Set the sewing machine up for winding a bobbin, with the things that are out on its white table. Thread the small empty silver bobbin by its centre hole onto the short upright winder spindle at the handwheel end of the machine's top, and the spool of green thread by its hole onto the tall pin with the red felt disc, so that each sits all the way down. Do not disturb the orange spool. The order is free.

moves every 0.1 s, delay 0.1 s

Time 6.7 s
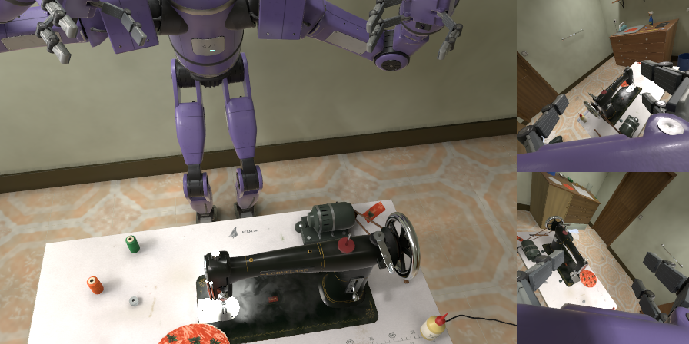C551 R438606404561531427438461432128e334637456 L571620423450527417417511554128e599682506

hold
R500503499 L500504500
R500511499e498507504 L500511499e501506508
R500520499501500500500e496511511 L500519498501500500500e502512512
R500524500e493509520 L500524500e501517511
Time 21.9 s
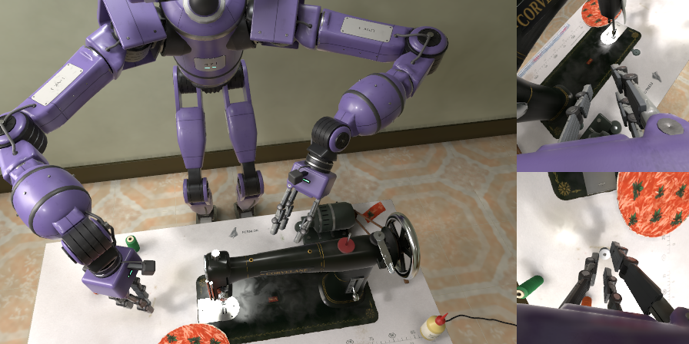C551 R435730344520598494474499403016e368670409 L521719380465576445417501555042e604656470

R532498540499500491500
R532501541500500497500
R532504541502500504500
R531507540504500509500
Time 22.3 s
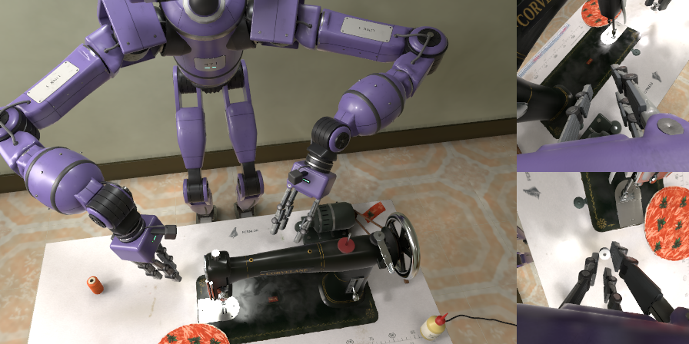C551 R449730362529595492473500404016e362672415 L521719380465576445417501555042e604656470

R530510539505500513500
R528513538505500515500
R523513531504500514500
R517513523503500511500
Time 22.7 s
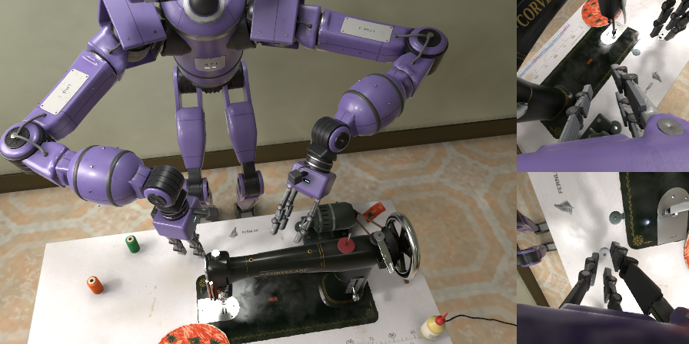C551 R462735378509600498473501404016e374676407 L521719380465576445417501555042e604656470

R511512515502499506500
R506510508501499503500
R503506503
R501503501500500500520
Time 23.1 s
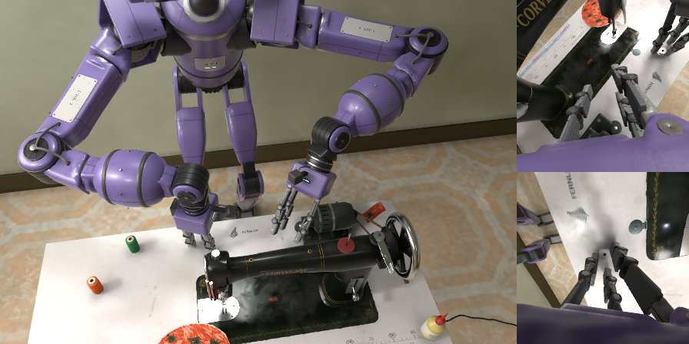C551 R466739384500600500474500404016e384680402 L521719380465576445417501555042e604656470

hold
hold
hold
hold
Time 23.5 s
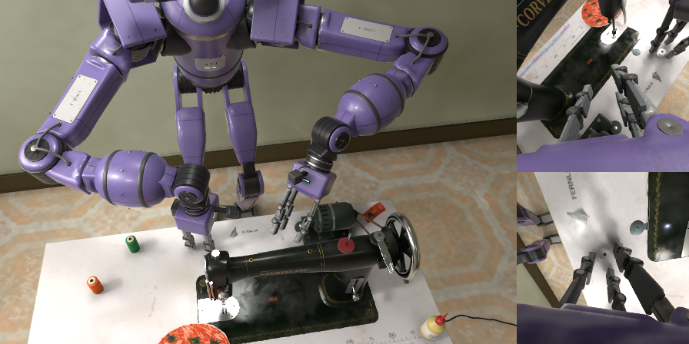C551 R466740384500600500474500404035e384680402 L521719380465576445417501555042e604656470

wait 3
R499496500
R496490501499500498500
R488481501498501494500 L497497499502500500500
R478475501498501490500 L493494500503500498500
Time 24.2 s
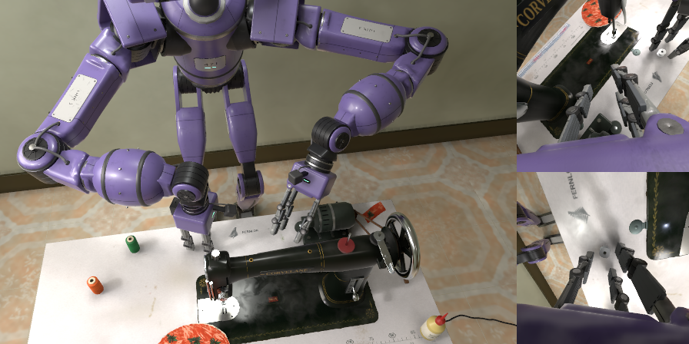C551 R466738384502600500474500404036e382679403 L521719380465576445417501555042e604656470

R468472502497500487500e445475529 L487488500506499496500
R462471503496500484518e437468541 L480483500509499495500
R459471503495500482500e436462553 L473479500511499493500e481503456
R457473502496500482500e441453561 L466478501513498492500e473502446
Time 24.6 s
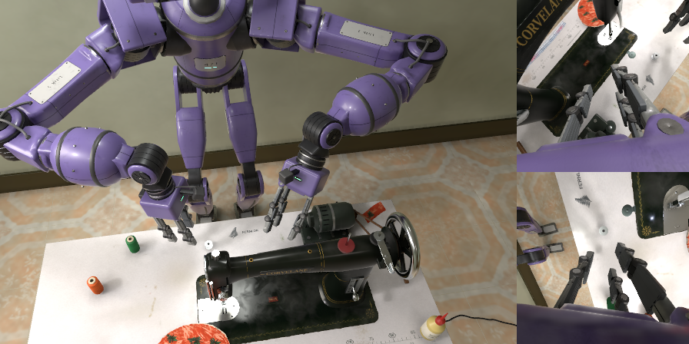C551 R453726385521598494473500404036e360669415 L516714380469582452416500555042e601658462

R455475501496501482500 L460482502513496491500e465503440
R455478500496502483500 L457491503513495492500e457504440
R460486499495505484500 L456501505513493493500
R466493496495508484500 L457510506512492493500
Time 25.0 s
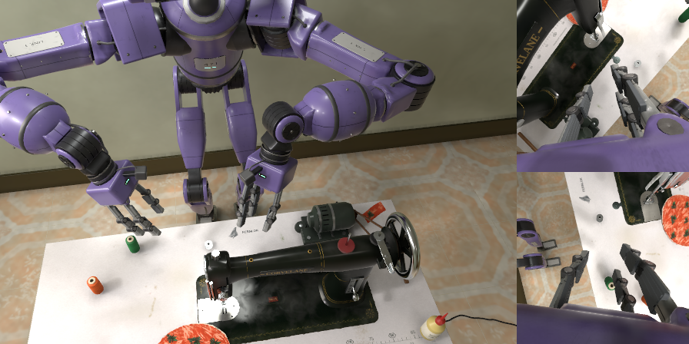C551 R434715386546588487472501404054e339643443 L499707381481593468414500550042e586659437

R473502493495510485500 L460519507512491494500
R478507490495511488500 L463524507512490495500
R485510492495510491500 L467528507511490496500
R491510495496507493500 L472528506511491496500
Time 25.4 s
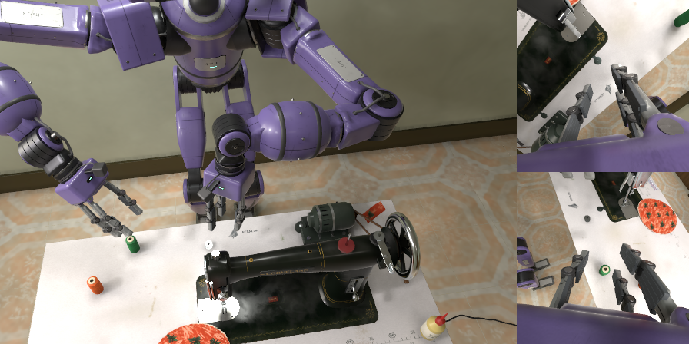C551 R422715384561575473459501409054e340623456 L481714384494599485407500538042e565664419

R496509497498505495500 L479525505509493497500
R499508497499503497500 L485521503506495498500
R500505499 L492516502504497499500
R501502500 L497511501
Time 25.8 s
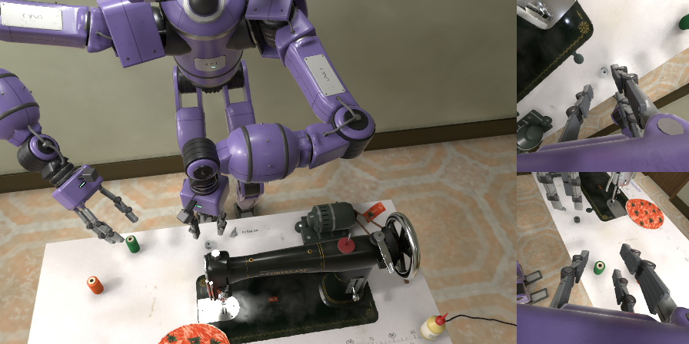C551 R419719382564568465451501413054e339625456 L471725386500600498404500527042e551670413

L499506501
hold
hold
hold
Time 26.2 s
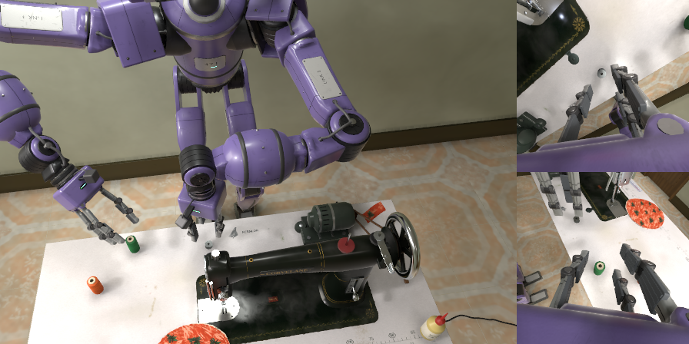C551 R419719382564568465451501413054e338626456 L470728387500600500403500526042e550672413

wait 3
L500504500
L500508500501500500500
L500515500
L500520500
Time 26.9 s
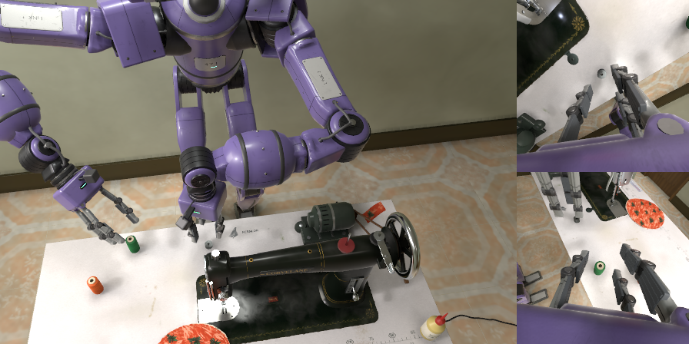C551 R419719382564568465451501413054e338625456 L470730387500600500403500526042e550673413

L500519500
L500516500500500500486
L500511500
L500506500
